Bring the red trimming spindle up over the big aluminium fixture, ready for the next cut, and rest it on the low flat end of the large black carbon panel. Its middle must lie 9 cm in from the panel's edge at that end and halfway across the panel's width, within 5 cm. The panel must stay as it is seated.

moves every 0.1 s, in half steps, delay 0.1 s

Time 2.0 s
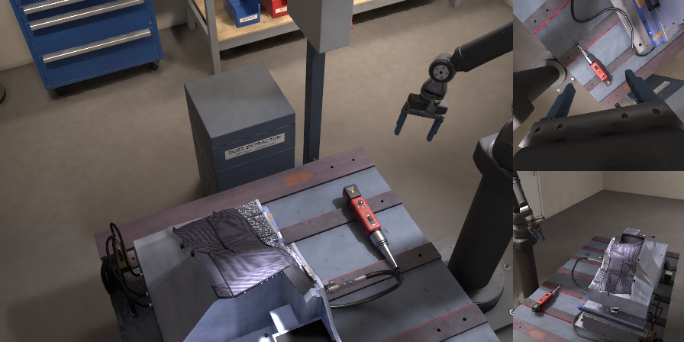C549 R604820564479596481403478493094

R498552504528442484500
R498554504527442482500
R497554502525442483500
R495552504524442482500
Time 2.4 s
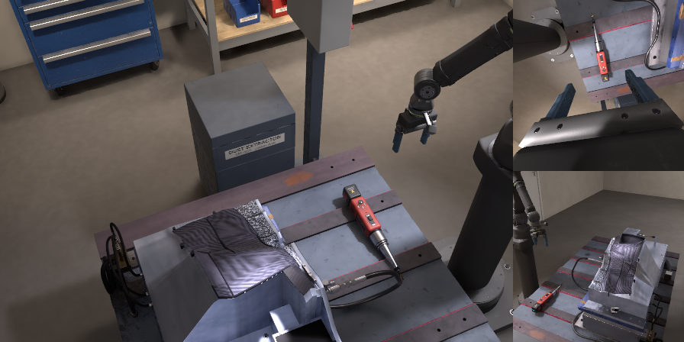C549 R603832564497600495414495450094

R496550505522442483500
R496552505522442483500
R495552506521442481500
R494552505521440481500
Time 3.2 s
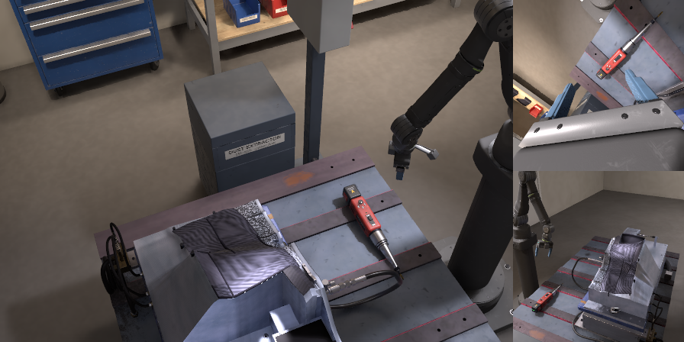C549 R600855567513593534493536407094

R491554504519442478500
R491554504517442477500
R491554504517442477500
R491554504516442475500
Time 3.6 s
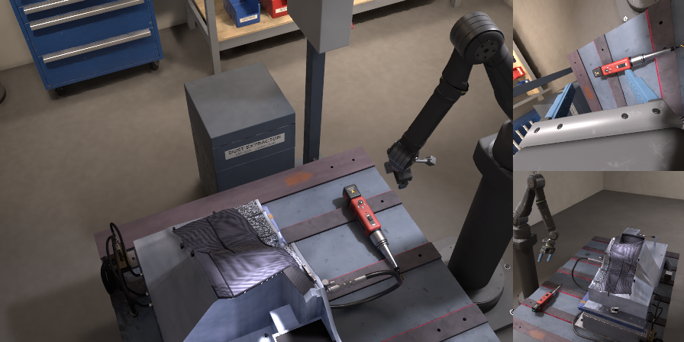C549 R599865568510586549533544416094

R488558504516440475500
R488560504515442476500
R488560504515442476500
R488564504515442474500
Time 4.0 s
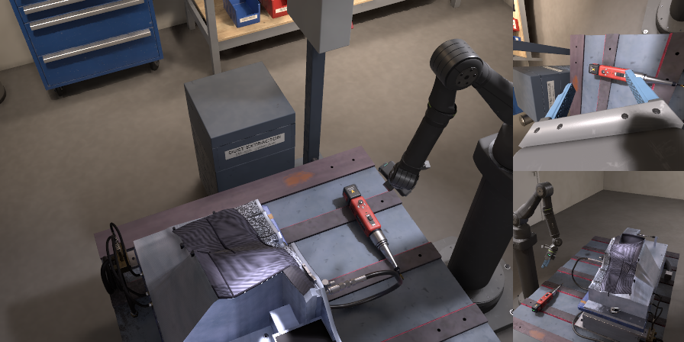C549 R596878569501579562572542445094

R487566502515442474500
R485570504514442472500
R485572504514442472500
R485578504512442473500
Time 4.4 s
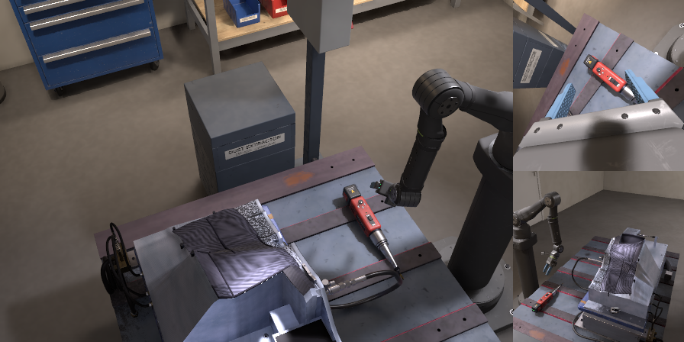C549 R593893570489573568595528485094

R485586504511442472500
R485592506511442472500
R483592508511448474500
R487588510507458480500
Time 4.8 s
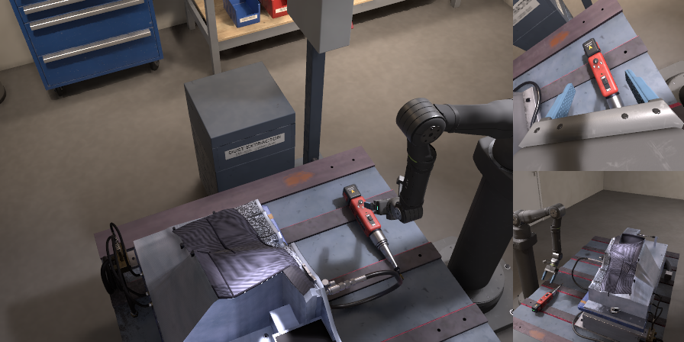C549 R589912571476570567596507527094

R492576509505472486500
R493562508502486493500
R495540506
R496524505
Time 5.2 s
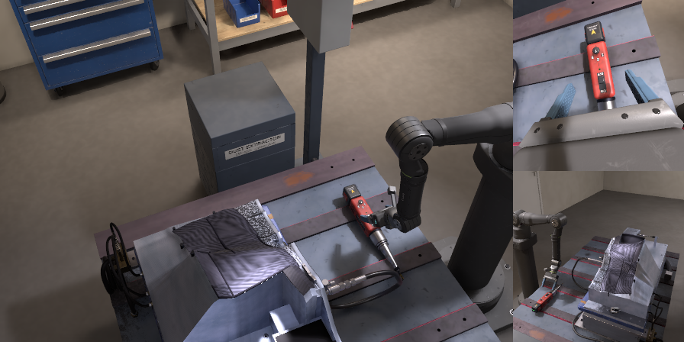C549 R588925573472570565592500540094

R500510503
hold
R500500500
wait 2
R500510503500502500500
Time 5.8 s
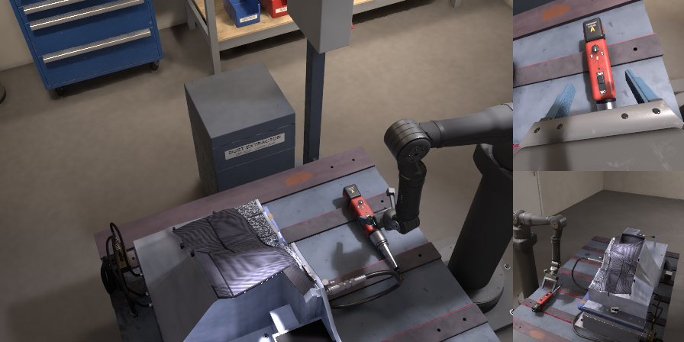C549 R588927573472570565592500540094

R498526507503502500500
R494548512504504502500
R492564516507504502500
R493564518507504502500
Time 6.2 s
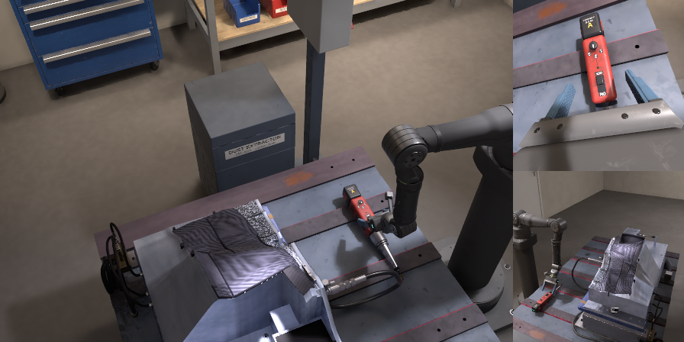C549 R586936575473568568593500537094

R495552514503502500481
R498532507
R498520504
R500510503
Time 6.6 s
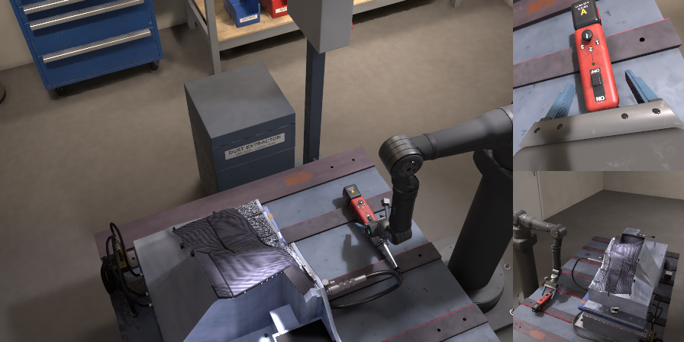C549 R586944577473567569593499536094

hold
hold
R499500498498500501460
R499500498500500500460
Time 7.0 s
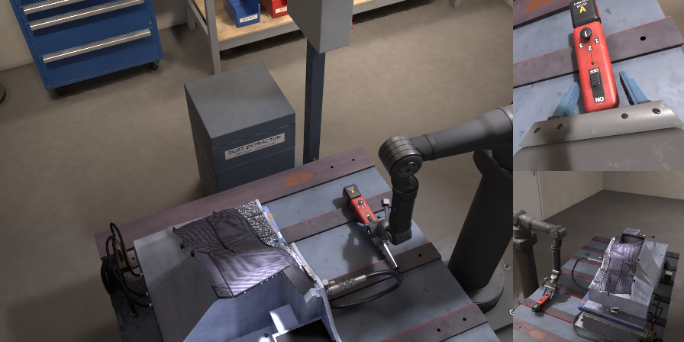C549 R586945577473567569593500536056

R500500500500500500460
R500500500500500500490
R500500500500500500490
R500500500500500500490
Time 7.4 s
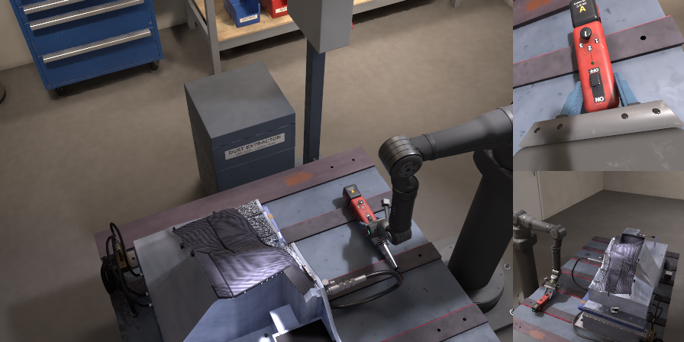C549 R586945577473567569593500536056

hold
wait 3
R500488500
R500474500
R497450500
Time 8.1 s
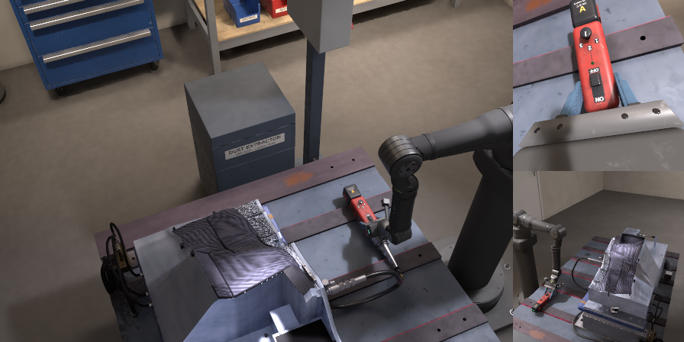C549 R586943578473568568593500536056

R496432498
R496406495500500500500
R495392494497498500500
R490390493497496500500
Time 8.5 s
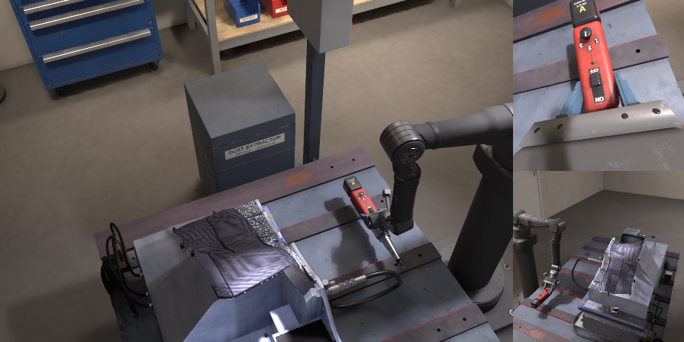C549 R585926577473570566593500537056

R485388494496492501500
R480384490494488499500
R477386490493488498500
R472388486492486499500
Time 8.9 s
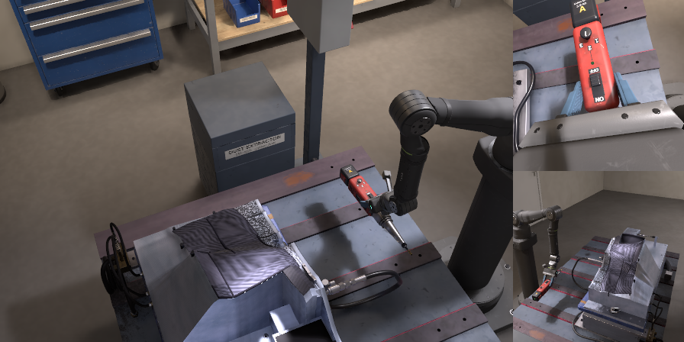C549 R581904575470574560590501545056

R468388484493484500500
R462388483493482500500
R458394481492484499500
R451396479492482499500
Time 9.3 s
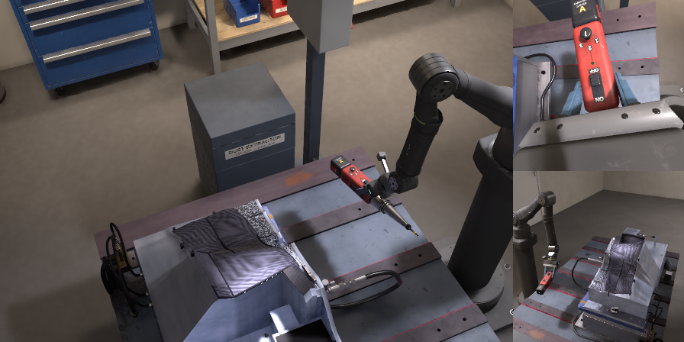C549 R574883571464579549583503555056

R445394474493480500500
R442400474494480502500
R435402471494478502500
R429406469495476504500
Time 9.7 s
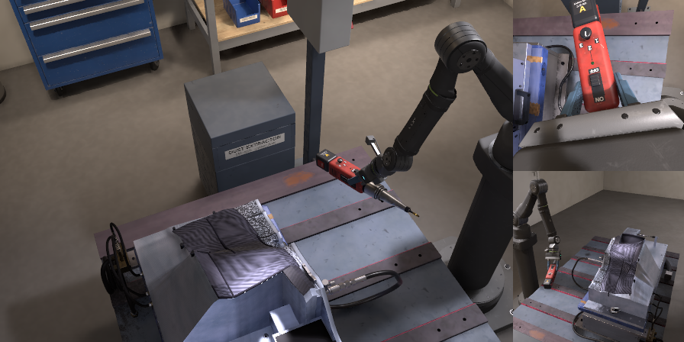C549 R563863566458583538573506568056

R423412465495478504500
R421418465495478504500
R414422463495476504500
R411430462496476505500
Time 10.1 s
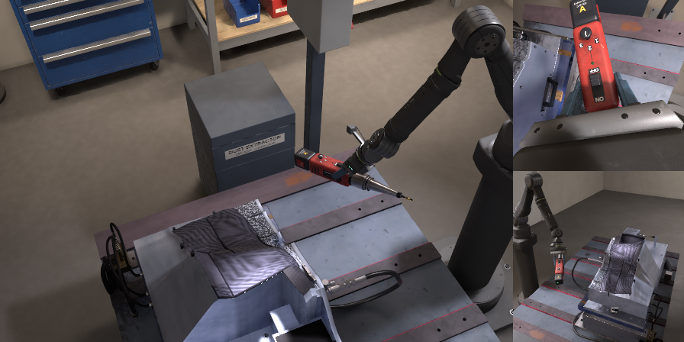C549 R546848558452584526560510579056

R407436457496478505500
R406444456495476504500
R403450455495476504500
R401456459495478506500
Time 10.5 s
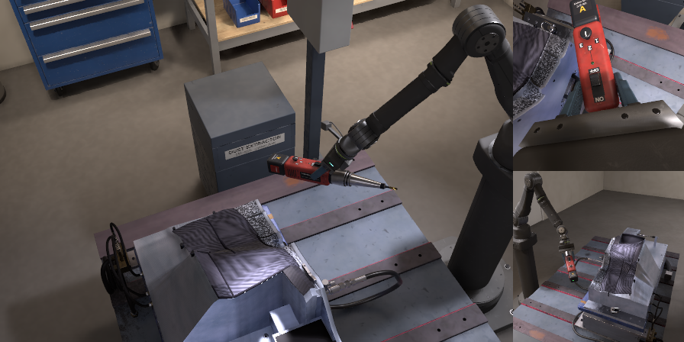C549 R526838549448585513545514588056

R402462457495478506500
R399470456496478505500
R398476455498480507500
R396484456497482510500
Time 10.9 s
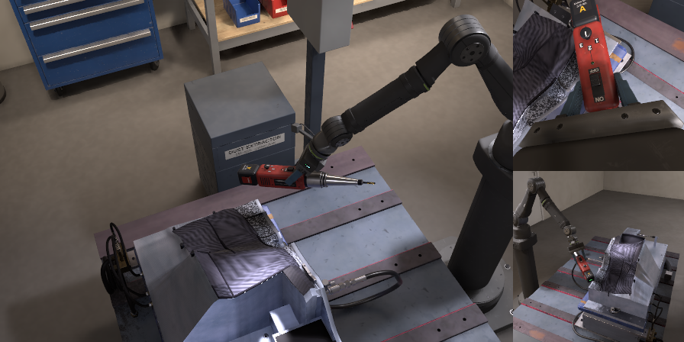C549 R502834538445583500529519594056

R399488456496482511500
R396494456496482511500
R397498457498484511500
R400504458498488511500
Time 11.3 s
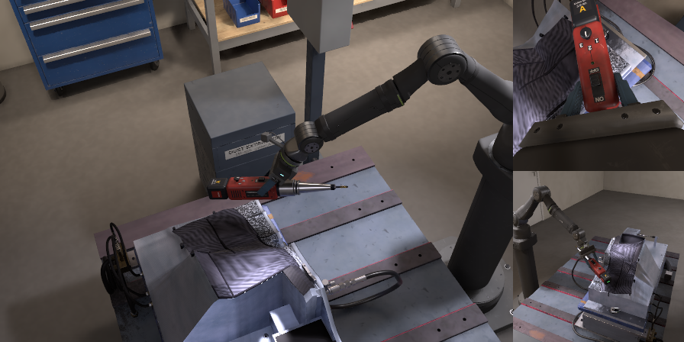C549 R483835530442581491516522596056

R400508458497488512500
R411510462497490512500
R420510468497492512500
R435508474498494511500
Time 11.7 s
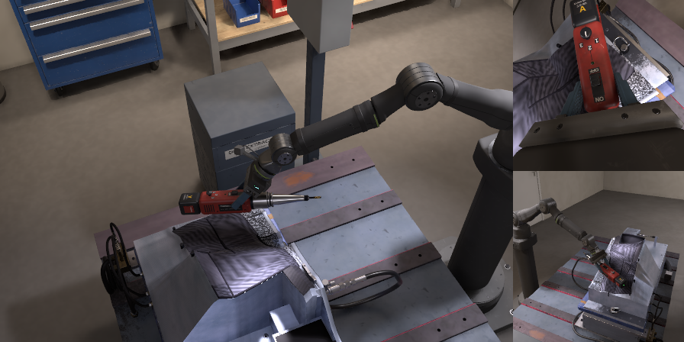C549 R463839521437576484506525597056

R452504483500496510500
R469498489
R482494493499500506500
R493490498
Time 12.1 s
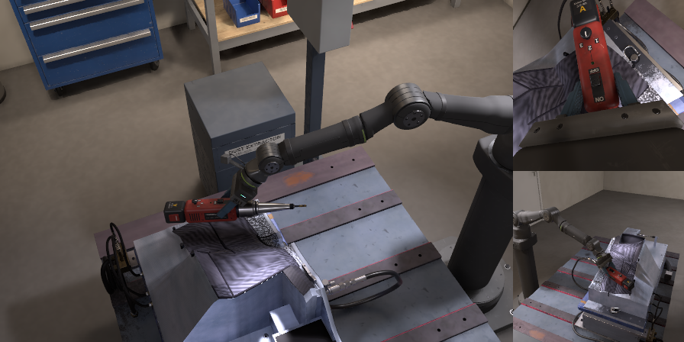C549 R456842518435574483503525597056

hold
hold
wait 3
R501488502
R501488502497500502500
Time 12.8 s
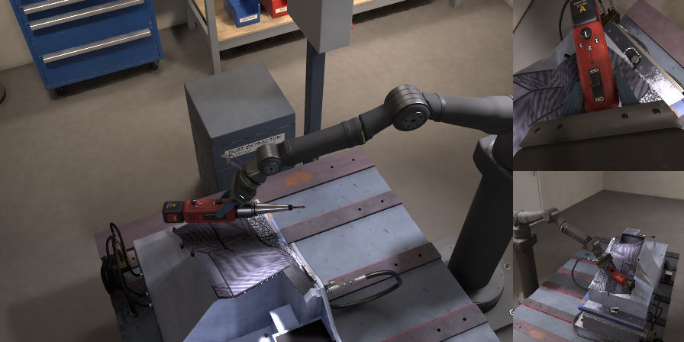C549 R456842518434574483503525597056

hold
hold
R500500493501502502500
R499508486
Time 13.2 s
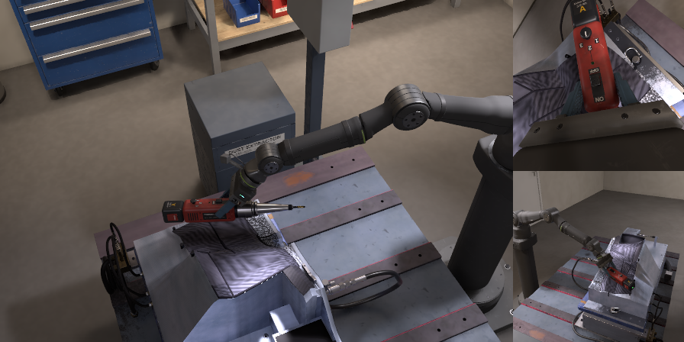C549 R455842517434573483504526597056

R499518483500500503500
R500516487
R503518490500502503500
R502510493
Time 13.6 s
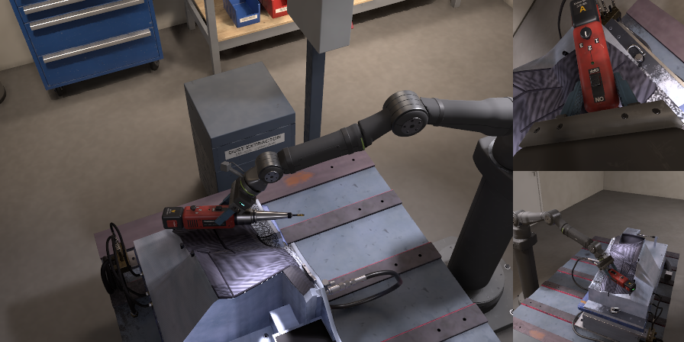C549 R455848514433572484504526597056

R502506496
R502504496
R502502496
R502500496
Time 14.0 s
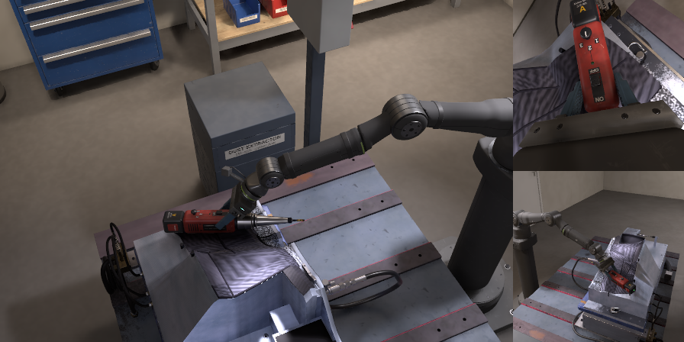C549 R455850513433572484505526597056

hold
hold
R502498499501500502509
hold
R500504500500500500510
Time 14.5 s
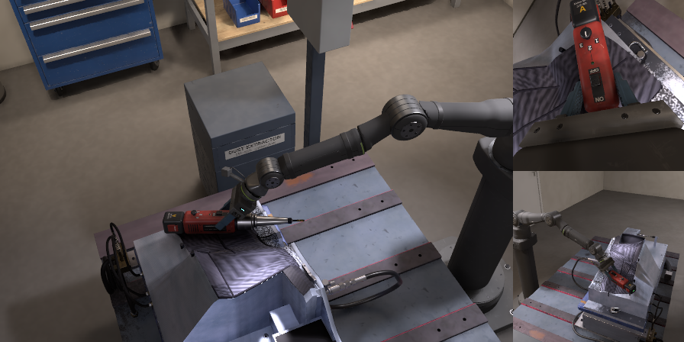C549 R455850513433573484504526597056

R502506499
hold
R504508499
hold
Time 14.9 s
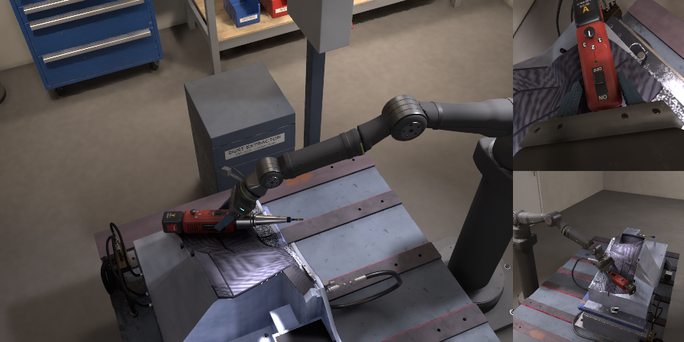C549 R455850513433572484504526597066

R503506500
hold
R502504499500502500495
hold
hold
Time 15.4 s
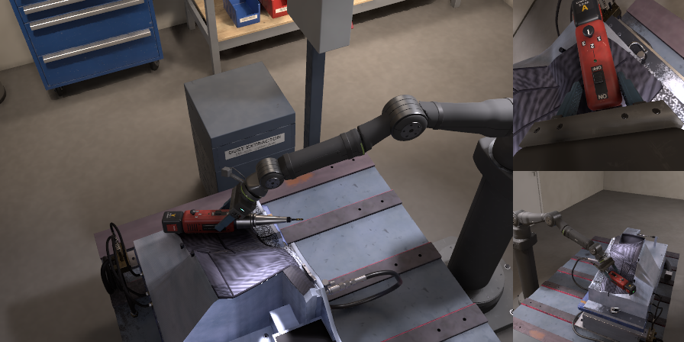C549 R455850514433572484505526597062

hold
R500502497
R500502497500500500503
hold
R500500497500500500506
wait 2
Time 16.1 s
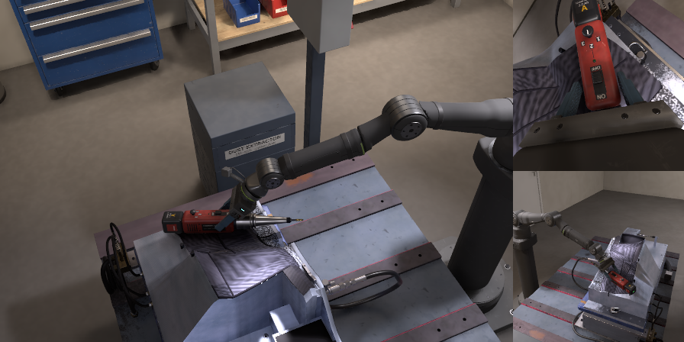C549 R455850513433572484505526597067

hold
R501500502500500500504
hold
R498500501500500500511
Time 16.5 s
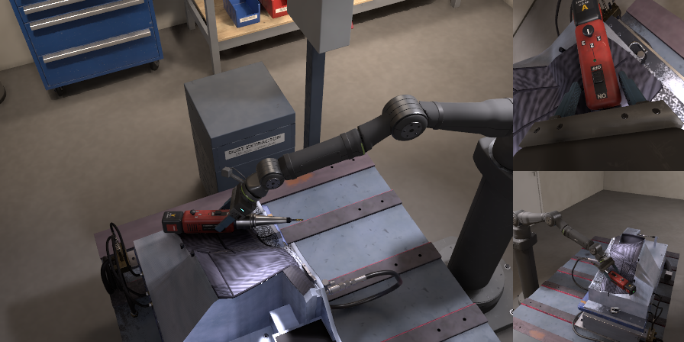C549 R455850513433572484505526597071

R498500501
hold
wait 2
R500498500
R501496502
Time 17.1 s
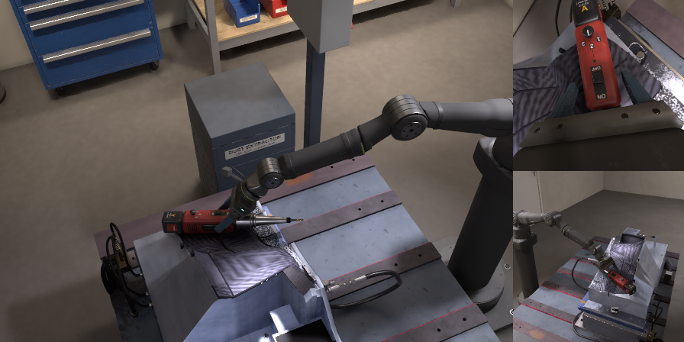C549 R455850514433572484505526597082

R501494502
hold
R500498500
hold
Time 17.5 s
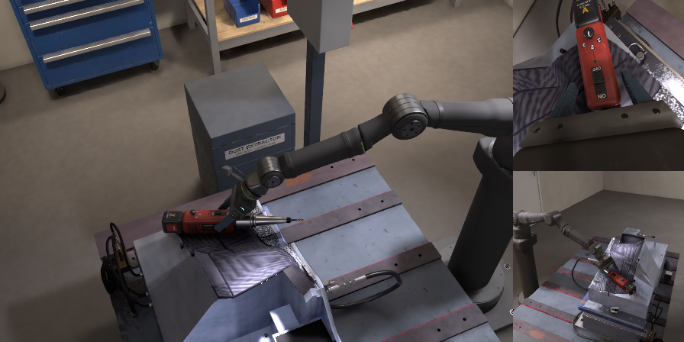C549 R455849514433572484505526597082

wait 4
R500502500
hold
hold
hold
R502490503
R505476506500500500528
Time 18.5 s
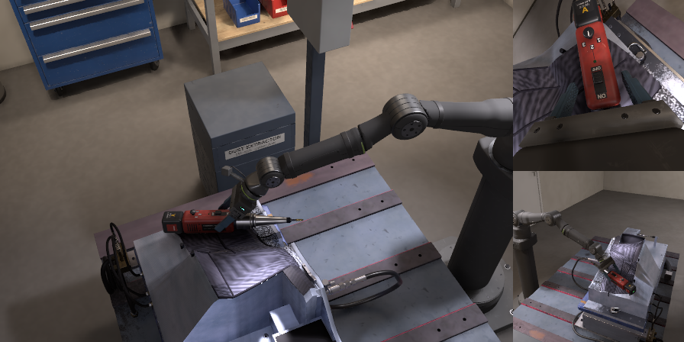C549 R455849514433572484505526597082

R508458511
R516446515
R531434517
R545430516
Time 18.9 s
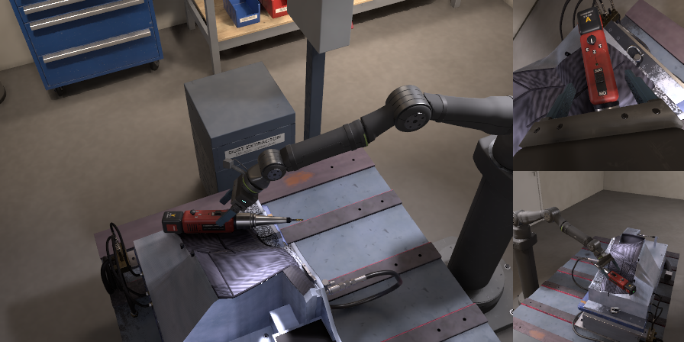C549 R458840516432572484505526597110

R558432514
R566442510
R566452508
R559466505
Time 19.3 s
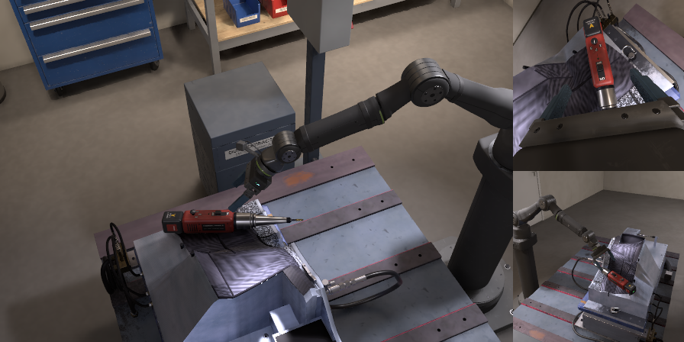C549 R472825520432572484505526597110

R545476503
R528486501
R514494499
R504498499
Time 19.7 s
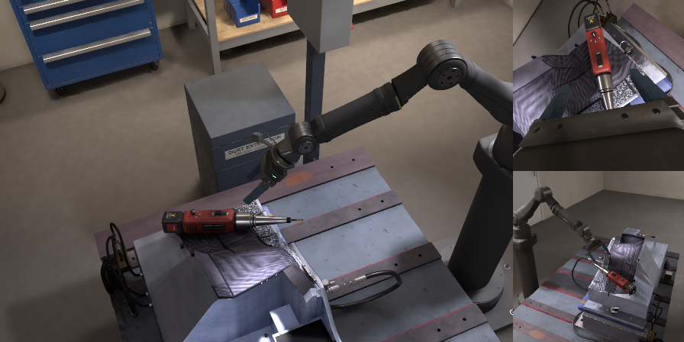C549 R479821520432572484505526597110

hold
hold
hold
hold
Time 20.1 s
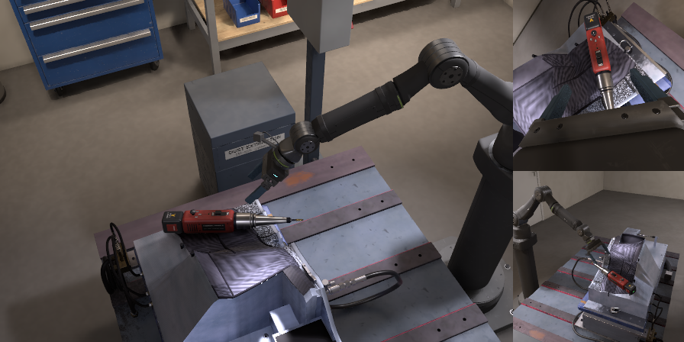C549 R479822520433572484505526597110

hold
hold
hold
hold
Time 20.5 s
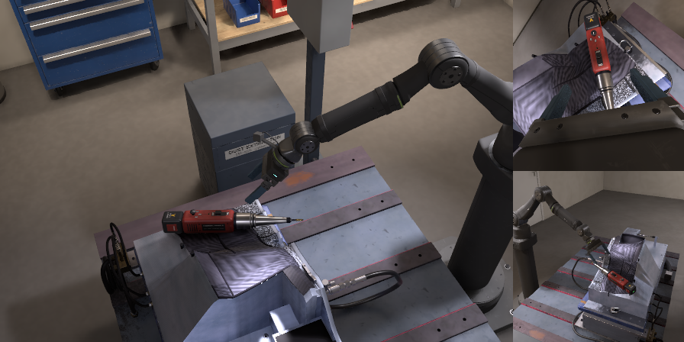C549 R479822520433572484505526597110

done
